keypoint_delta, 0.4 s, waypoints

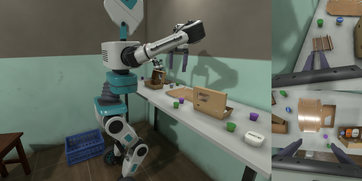R 291 156 959, 0 100 0, 41 0 -91, 128. L 315 357 1483, 42 82 -39, -68 0 -74, 22. Base. Camera 390, 0 31 95, 100 1 0

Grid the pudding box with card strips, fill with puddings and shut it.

R500500500 L500500500511500513488500488 B500500500
